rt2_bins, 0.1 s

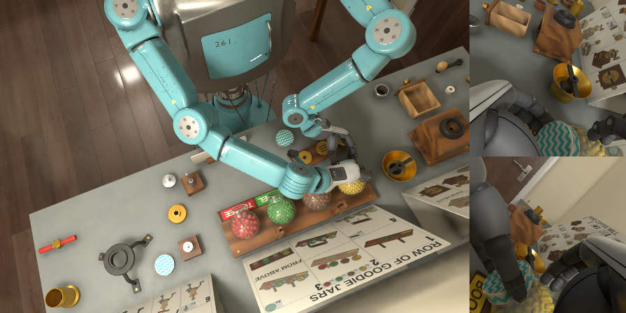R 566 149 934, 8 37 -92, 19 90 38, 46, tips 15 18 124, 21 77 126, 4 80 126. L 519 167 924, 88 0 -47, 23 -88 41, 49, tips 15 -14 124, 21 -78 125, 4 -78 125. Base. Camera 716 -198 1853, -34 8 -94, 37 93 -6

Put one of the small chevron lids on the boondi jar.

0 128 128 128 128 128 128 140 128 128 128 128 128 128 128 128 128 128 128 128 126 128 129 160 128 134 129 128 124 128 128 125 128 128 128 128
